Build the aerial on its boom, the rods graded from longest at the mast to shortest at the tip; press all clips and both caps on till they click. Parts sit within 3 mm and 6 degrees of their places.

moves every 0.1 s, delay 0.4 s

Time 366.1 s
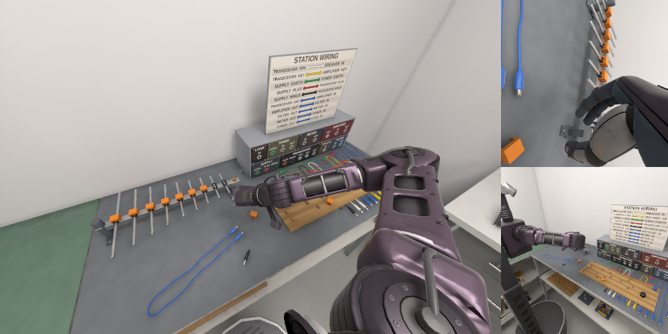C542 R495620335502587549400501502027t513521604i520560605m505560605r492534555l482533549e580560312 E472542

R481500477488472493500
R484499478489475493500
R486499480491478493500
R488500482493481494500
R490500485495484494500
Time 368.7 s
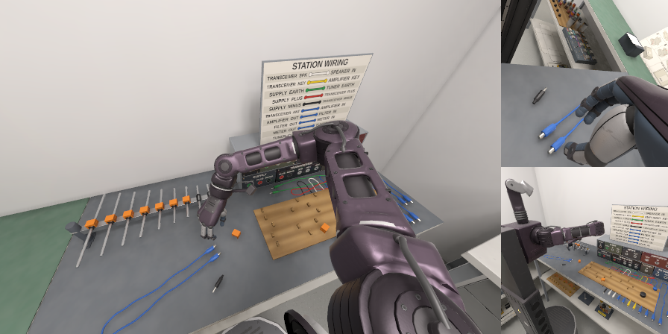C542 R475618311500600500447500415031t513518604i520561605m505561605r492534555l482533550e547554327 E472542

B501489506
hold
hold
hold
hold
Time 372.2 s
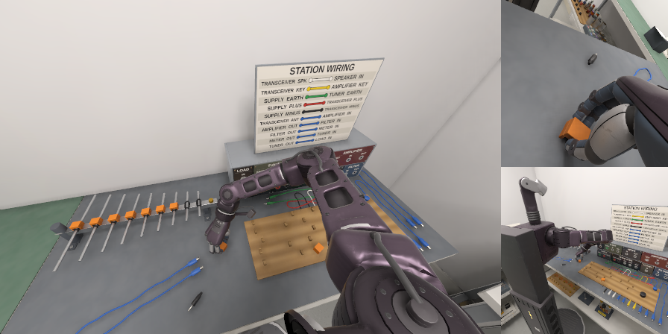C542 R475647311500600500447500415020t513521605i520553606m505554606r492534555l482533550e542571327 E472542

R499480499m499495498r500500498
R499469498r500500498l500500498e507480502
R500460499e508475502
R499451499500501500500r500500498l500500498e510471501
R496449501500504500500e508471501
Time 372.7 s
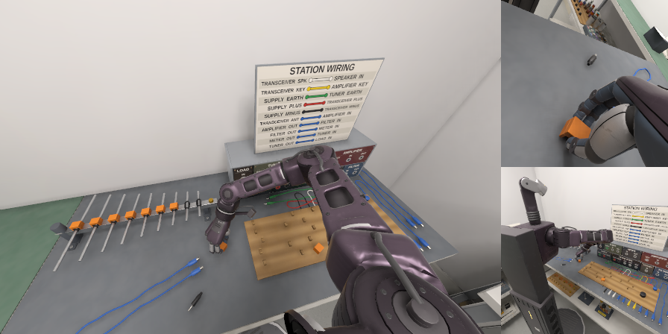C542 R475646311500600500447500415018t513523604i520554605m506554606r492534552l483533548e542570327 E472542

R485462510500515500500r500500498l500501498
R473481519500526499500
R466492523500531500500
R464498524500533500500t500509498r500501499l500501499
R465500523500533500500e478487502
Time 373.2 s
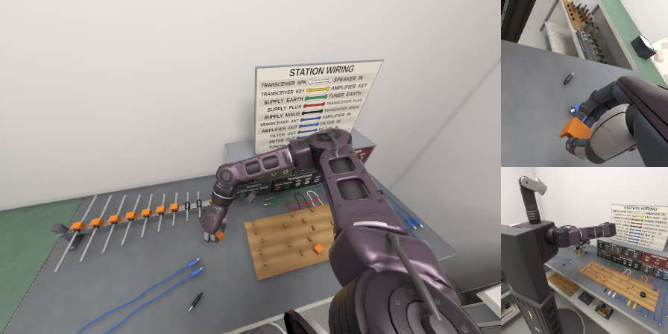C542 R474624311499600500445500416018t513523604i519554606m505554605r492533550l482533545e546557328 E472542

R465500522500534500500e472481501
R465500521501533501500e467474498
R464500521501533501500r499501499e463476496
R464499522501533500500e460481494
R463500520501533500500e462493494
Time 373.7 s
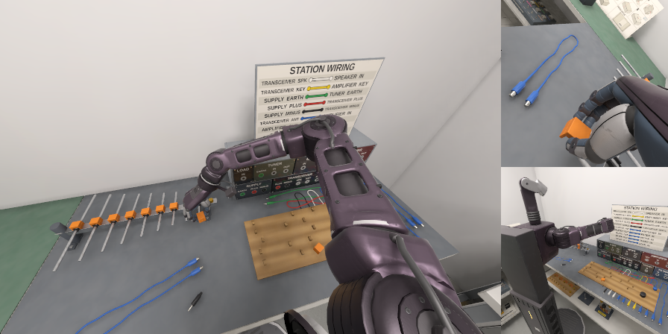C542 R458618323501600499410500457018t513523604i519554606m505554605r492534548l482534543e539551328 E472542

R464501519501532500500e466503494
R466500518501531500500e466509494
R469500516501528500500e470510493
R472500513501524501500e474516494
R476500511501520501500e477518494
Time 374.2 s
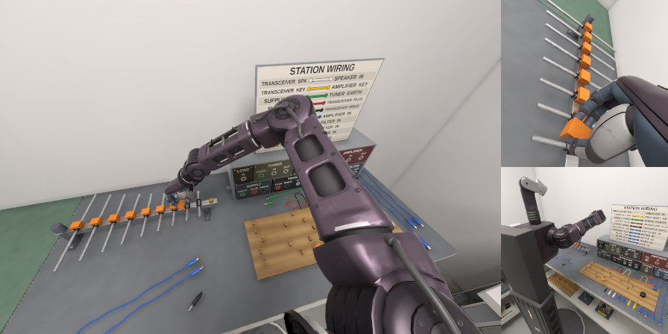C542 R439618335500600500401501517018t513523604i519554606m505554605r491535547l482535543e520541327 E472542

R481500509501517500500e479518494
R485500506501514500500
R488501504501510500500
R493500502501505500500
hold
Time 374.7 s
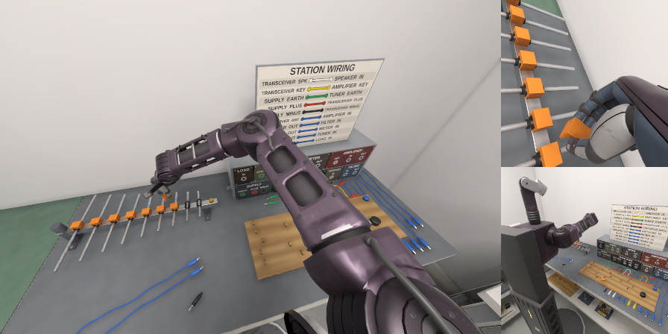C542 R424618344500600499421500561018t513523604i519554606m505554605r491535547l482535543e505548323 E472542

hold
hold
hold
B499503497
B497511487
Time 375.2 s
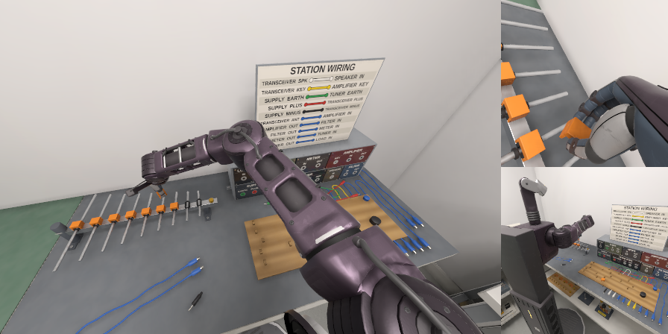C542 R419618346500600500431500572018t513523604i519554606m505554605r491535547l482535543e499551321 E472542

B495522472
B492533458
R497499496t499509498i500495499m500496499r500501500 B490544446
B489551439
B488556432
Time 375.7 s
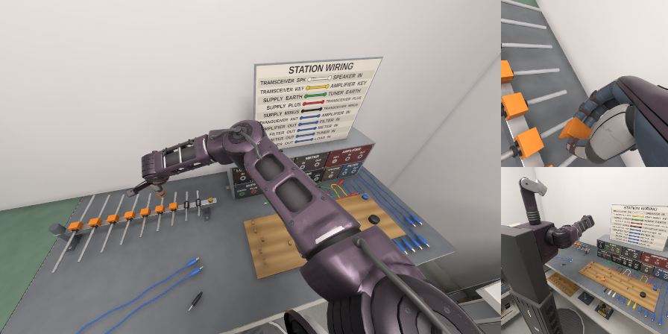C542 R419618346500600500431500572018t513523604i519554606m505554605r491535547l482535543e498551320 E472542

B488557428
B488557428
B489554433
Rt502509497 B490549440
B491541450
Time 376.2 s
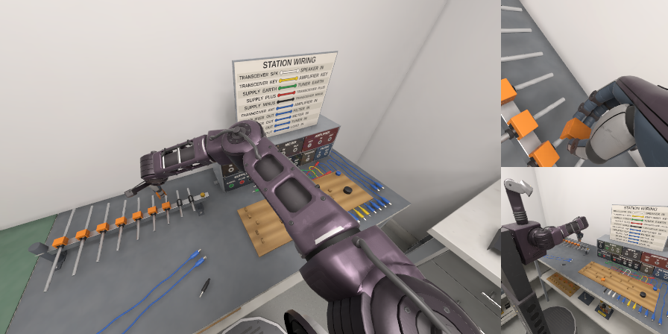C542 R418618346500600500431500572018t511523604i520553606m505554606r491536547l482535543e498551321 E472542

B493532460
B495521473
B498509488
hold
hold
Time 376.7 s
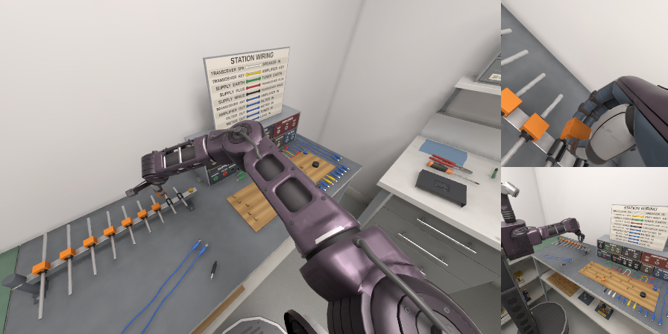C542 R419618346500600500431500572018t512523604i520553606m505554606r491536547l482535543e499551322 E472542

hold
hold
hold
hold
Rt502508498
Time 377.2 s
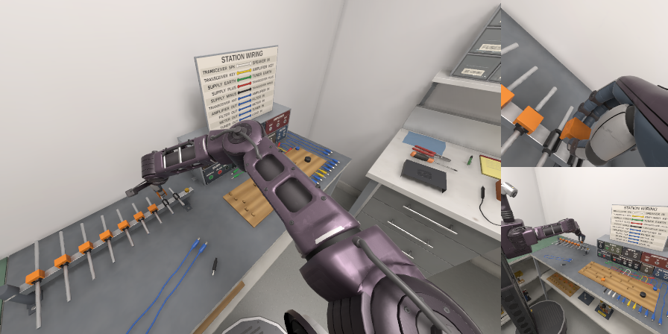C542 R419618346500600500431500572018t512523604i520553606m505554606r491536547l482535543e498551321 E472542

hold
hold
R499503497
R498508496
R498510497
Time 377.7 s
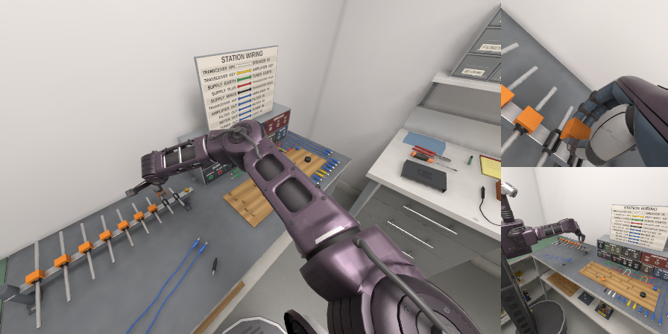C542 R419618346500600500431500572018t512523604i520553606m505554606r491536547l482535543e499551321 E472542

R499509499
R500509499
R500509498
R500508499
R500508499
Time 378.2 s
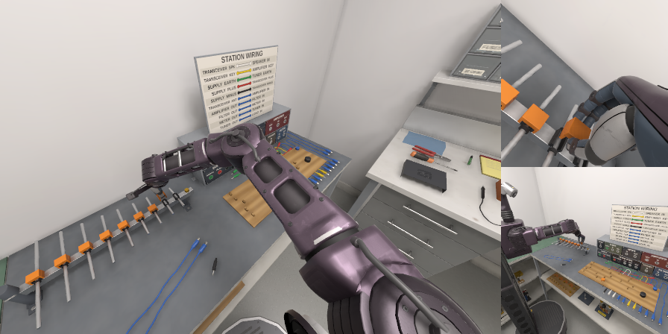C542 R418621345500600500431500572018t513523604i520553606m505554606r491536547l482535543e498553321 E472542

R499508499
R499507499
R500505499
R500504498
R500503498
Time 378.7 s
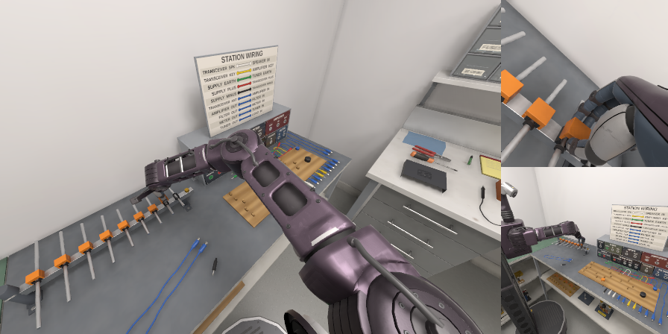C542 R418626345500600500431500572018t513523604i520553606m505554606r491536547l482535543e497556320 E472542

R500501499
hold
hold
hold
hold
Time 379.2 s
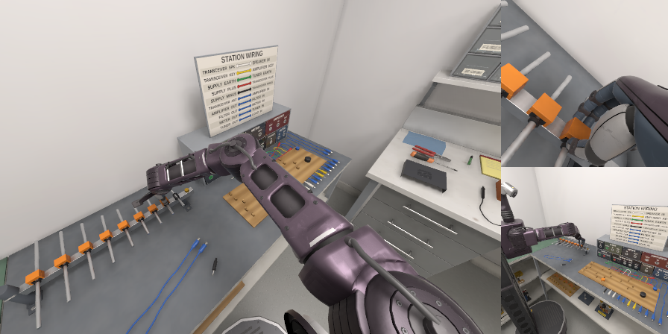C542 R418629345500600500431500572018t513523604i520553606m505554606r491536547l482535543e497559320 E472542

R501499499
hold
hold
hold
Rt500504499i500498499m500498499
Rt500501500i500499500m500499500
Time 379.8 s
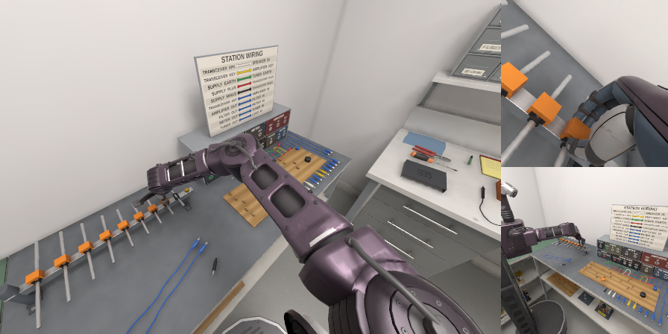C542 R418629346500600500431500572018t513523604i520553606m505554606r491536547l482535543e497559320 E472542

Rt500498500i500502500m500502500
Rt500496500i500504500m500504500
hold
Rt500499500i500504500m500504500r500500501l500500501
Rm500502500l500499503
Rr500498505
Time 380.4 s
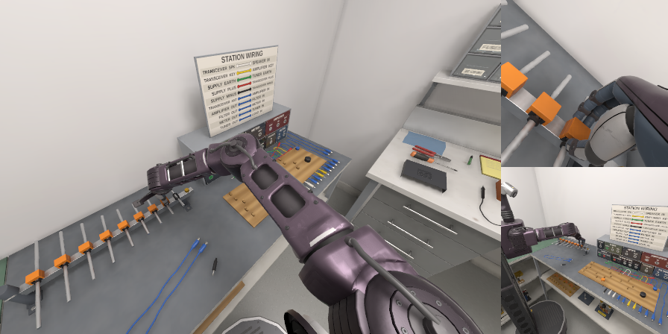C542 R418629345500600500431500572020t513522604i520555606m505555606r491536547l482535543e497559320 E472542

R500496498r500499503l501499504
R500491498r500498504l500500503
R500489499r500499503
R500492499l500500501
Ri500499500r500500502l501500501
